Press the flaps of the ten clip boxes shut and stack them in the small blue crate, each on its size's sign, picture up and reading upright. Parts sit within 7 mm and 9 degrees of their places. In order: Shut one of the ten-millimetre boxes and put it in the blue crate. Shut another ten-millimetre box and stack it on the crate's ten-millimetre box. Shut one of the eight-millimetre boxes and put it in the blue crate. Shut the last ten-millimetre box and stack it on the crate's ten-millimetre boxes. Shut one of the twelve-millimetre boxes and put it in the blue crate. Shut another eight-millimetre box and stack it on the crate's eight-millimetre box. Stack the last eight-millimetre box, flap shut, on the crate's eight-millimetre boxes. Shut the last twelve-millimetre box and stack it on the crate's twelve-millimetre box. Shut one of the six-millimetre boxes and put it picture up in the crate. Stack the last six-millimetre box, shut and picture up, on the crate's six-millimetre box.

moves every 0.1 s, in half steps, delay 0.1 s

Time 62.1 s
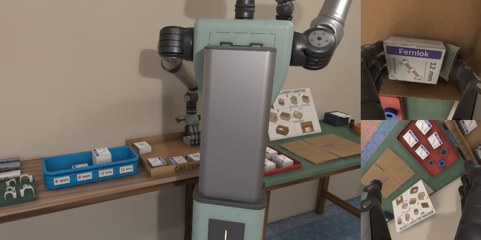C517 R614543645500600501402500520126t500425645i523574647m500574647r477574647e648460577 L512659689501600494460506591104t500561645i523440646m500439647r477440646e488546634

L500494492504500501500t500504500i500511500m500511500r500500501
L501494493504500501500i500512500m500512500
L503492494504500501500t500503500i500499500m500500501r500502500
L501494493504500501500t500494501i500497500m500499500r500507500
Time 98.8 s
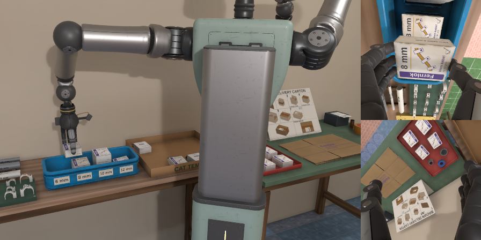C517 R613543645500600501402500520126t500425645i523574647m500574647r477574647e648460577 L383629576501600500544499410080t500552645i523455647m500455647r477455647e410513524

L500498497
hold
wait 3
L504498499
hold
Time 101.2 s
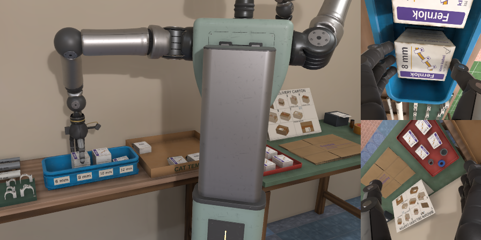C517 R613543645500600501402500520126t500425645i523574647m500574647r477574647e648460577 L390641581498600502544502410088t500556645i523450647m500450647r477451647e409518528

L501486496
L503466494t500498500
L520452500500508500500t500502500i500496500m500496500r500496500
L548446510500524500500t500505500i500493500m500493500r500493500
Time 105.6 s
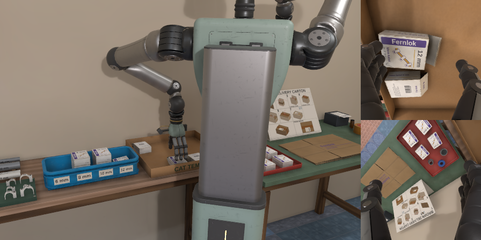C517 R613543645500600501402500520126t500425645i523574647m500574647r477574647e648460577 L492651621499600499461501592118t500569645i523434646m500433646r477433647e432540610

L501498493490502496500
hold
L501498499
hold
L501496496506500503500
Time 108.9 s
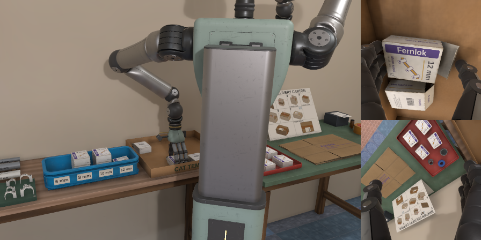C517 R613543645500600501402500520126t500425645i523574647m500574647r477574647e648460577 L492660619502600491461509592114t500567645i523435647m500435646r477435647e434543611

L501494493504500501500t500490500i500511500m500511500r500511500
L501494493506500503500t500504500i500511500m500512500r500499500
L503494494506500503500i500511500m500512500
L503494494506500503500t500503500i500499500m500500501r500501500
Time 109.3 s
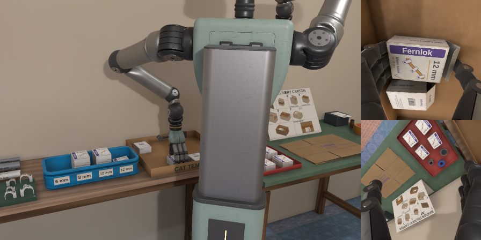C517 R613543645500600501402500520126t500425645i523574647m500574647r477574647e648460577 L493659618501600494461506592095t500559645i523446647m500447646r477445647e434544610

L504494493507500501500t500494501i500498500m500498500r500505500
L503496491507500501500t500490501i500499500m500500501r500508500
L503496491t500487501i500504500m500505500r500508500
L504498493501500501500i500505500m500506500r500507500
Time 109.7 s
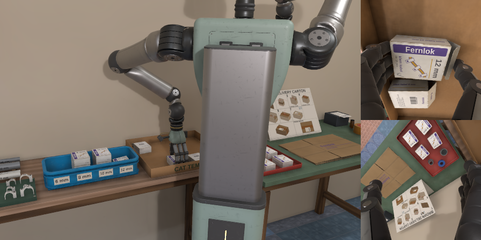C517 R613543645500600501402500520126t500425645i523574647m500574647r477574647e648460577 L493659617500600498461501592095t500561646i523448647m500448647r477446647e434544610

L503498494501500501500t500491500i500505500m500507500r500506500
L501498496t500493500i500505500m500506500r500505500
L501498496t500494500i500505500m500506500r500505500
Lt500493500i500506500m500507500r500505500
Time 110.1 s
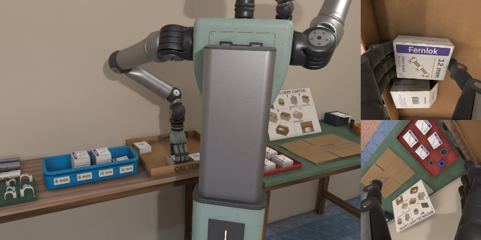C517 R613543645500600501402500520126t500425645i523574647m500574647r477574647e648460577 L494659616499600499461500592081t500552646i523453647m500453647r477453647e434544610

Lt500492500r500506500
Lt500491500i500506500m500507500r500506500
L501488499
L499470499t500490500
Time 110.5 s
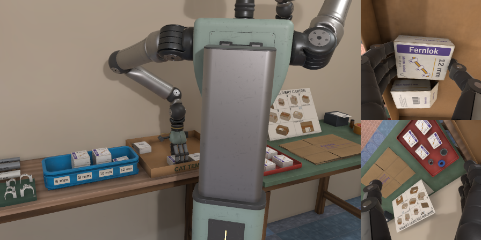C517 R613543645500600501402500520126t500425645i523574647m500574647r477574647e648460577 L494658616499600499461500592080t500552646i523455647m500455647r477455647e434544610

L497440497
L494410497
L472404495501498501500
L433422486
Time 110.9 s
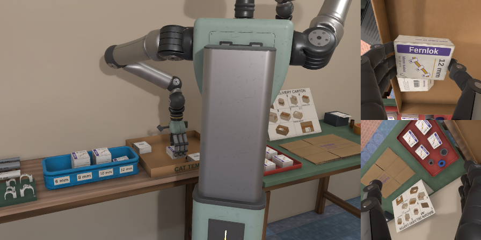C517 R613543645500600501402500520126t500425645i523574647m500574647r477574647e648460577 L493643616500600500461500592080t500552646i523455647m500455647r477455647e430538609

L401448479499496501500
L384480474500496500500
L378498474501496501500
L375504474
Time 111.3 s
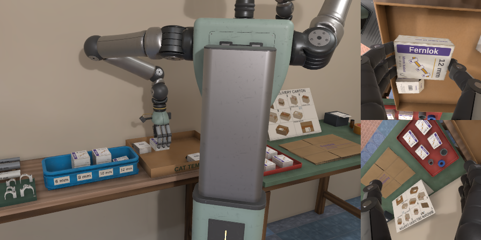C517 R613543645500600501402500520126t500425645i523574647m500574647r477574647e648460577 L470635611499600500458500591080t500552646i523455647m500455647r477455647e415528589

L388504478500498500500
L398502479e480470408
L422500483501498501500e487480432
L452500490e494490461
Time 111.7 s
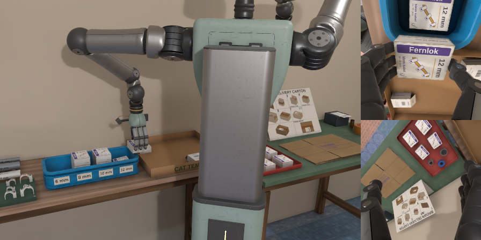C517 R613543645500600501402500521126t500425645i523574647m500574647r477574647e648460577 L446635605499600499456500590080t500552646i523455647m500455647r477455647e407520565

L477500495
hold
L500498497
hold
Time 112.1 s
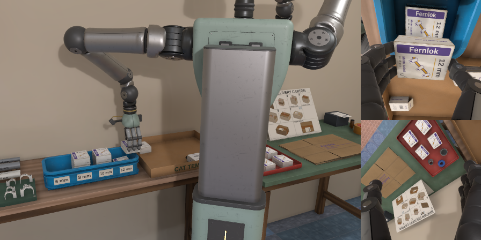C517 R613543645500600501402500520126t500425645i523574647m500574647r477574647e648460577 L441636605499600500456500590080t500552646i523455647m500455647r477455647e406518559

hold
L487500493
L473506488
L459520482499500499500
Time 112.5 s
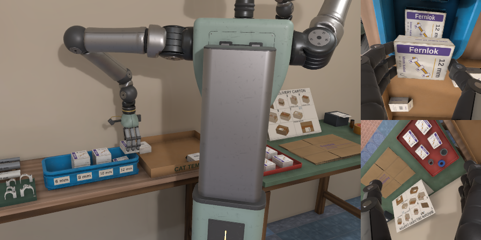C517 R613543645500600501402500520126t500425645i523574647m500574647r477574647e648460577 L439636604499600500456500590080t500552646i523455647m500455647r477455647e406518559

L453532482
L470542488
L489544495t500493500i500504500m500505500r500504500
L501534499t500498500i500501500m500502500r500501500
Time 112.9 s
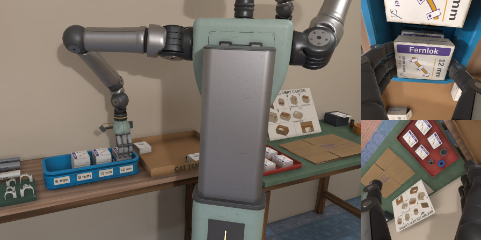C517 R613543645500600501402500520126t500425645i523574647m500574647r477574647e648460577 L431644601499600499456501590080t500552646i523455647m500455647r477455647e406517557

L503520497500500500500t500501500i500499500m500499500r500499500
L501508496
Li500499500m500499500r500499500
L501498499t500501500i500498500m500499500r500499500
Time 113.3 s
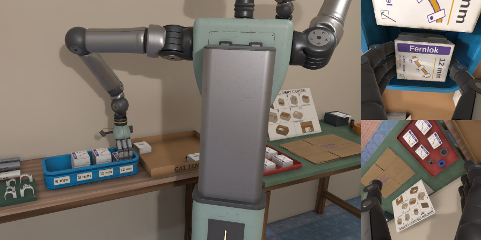C517 R613543645500600501402500520126t500425645i523574647m500574647r477574647e648460577 L431648601499600499456501590082t500554645i523454647m500454647r477454647e406519561

Lt500503500i500496500m500497500r500497500
Li500497500m500497500r500497500
Lm500497500r500497500
L501496499t500499500i500498500m500497500r500497500
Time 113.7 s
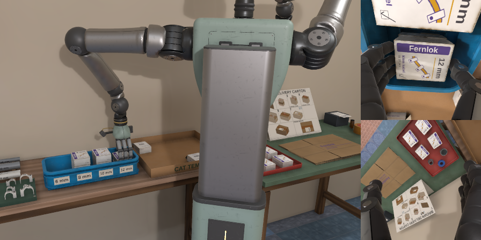C517 R613543645500600501402500520126t500425645i523574647m500574647r477574647e648460577 L431648601499600499456501590087t500556646i523451647m500451647r477451647e406519561

Lt500498500
L501494499t500497500
L501480499
L501460501500498500500
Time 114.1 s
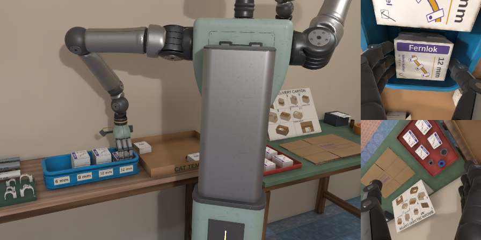C517 R613543645500600501402500520126t500425645i523574647m500574647r477574647e648460577 L431647601499600499456501590087t500554645i523449647m500449647r477449647e406519561

L503442511500488500500
L509434525501472501500t500501500i500497500m500497500r500497500e498498479
L516458541501444501500t500505500i500494500m500494500r500494500
L522484555501420501500t500508500i500491500m500491500r500491500
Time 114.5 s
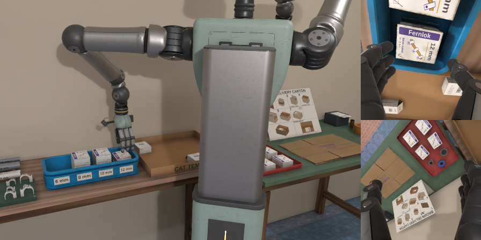C517 R613543645500600501402500520126t500425645i523574647m500574647r477574647e648460577 L432636605499600500442500582088t500554646i523448647m500448647r477448647e406517556

L522498558500408503500t500509499i500491499m500492499r500492499
L519502552500406503500
L519502546501408504500r500497500
L519500541499406504500t500502500i500499500
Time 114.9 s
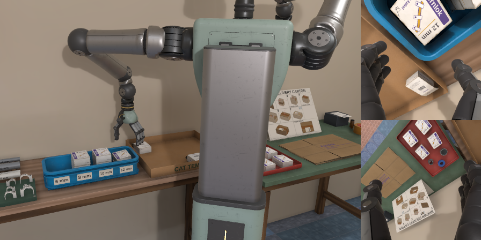C517 R613543645500600500402500520126t500425645i523574647m500574647r477574647e648460577 L437636618497600500404497526105t500562645i523439646m500440646r477440646e407520566

L518500539499406504500m500499500
L518500542499404504500
L516500541497406503500
L516500541497408503500e521510556
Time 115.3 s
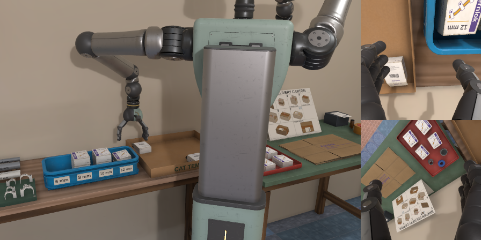C517 R613543645500600501402500520126t500425645i523574647m500574647r477574647e648460577 L440636628495600496410494456107t500563645i523438646m500438646r477438647e410524578

L516502541497408503500e524506556
L516500544497406503500
L519500544496406501500
L519500546494406500500
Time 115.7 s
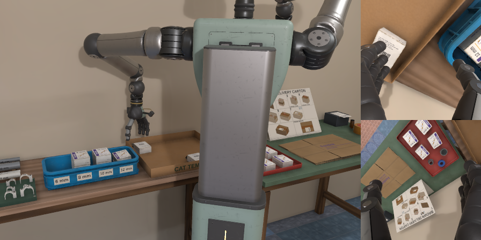C517 R613543645500600501402500520126t500425645i523574647m500574647r477574647e648460577 L443637638497600491461491408108t500564645i523438646m500438646r477438647e415525589

L521502548494406500500
L521506553496406499500
L521518551497420500500
L519528544497436500500
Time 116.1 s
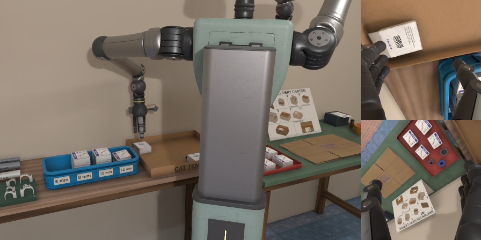C517 R613543645500600501402500520126t500425645i523574647m500574647r477574647e648460577 L447638649505599488529487405108t500564645i523438646m500438646r477438647e420529599

L513534527499464499500e526516531
L506534511
L504520501
hold
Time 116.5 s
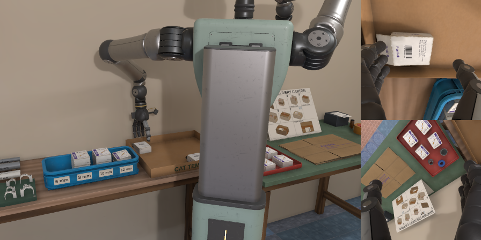C517 R613543645500600501402500520126t500425645i523574647m500574647r477574647e648460577 L449646655508599489549486414108t500564645i523438646m500438646r477438647e426533605

hold
hold
L500514494500498503500
L498530493500498506500
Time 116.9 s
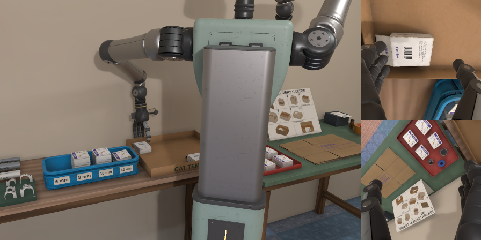C517 R613543645500600501402500520126t500425645i523574647m500574647r477574647e648460577 L449646655507599489549487414108t500564645i523438646m500438646r477438647e426533605

L500532494
L500522497
L501512496
L504502496
